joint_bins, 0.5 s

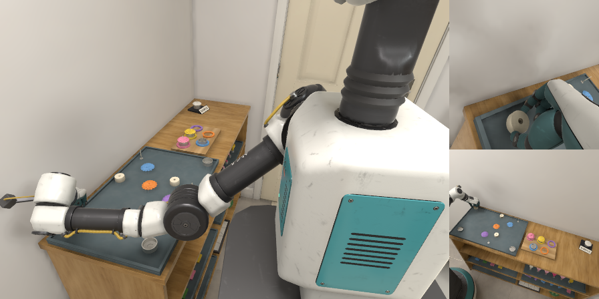R joints 44 -14 50 -45 -76 74, 643 -181 57, 7 1 -100, 50 -86 2, 19, tips 15 22 125, 15 70 126, 7 44 66, -10 41 59, -22 41 54. Torso joints 358. Base. Camera 139 305 650, 9 -85 -52, -99 -13 4

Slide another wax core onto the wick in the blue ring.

102 159 203 156 94 93 12 128 128 128 128 128 128 128 128 128 128 128 128 128 128 128 128 128 128 128
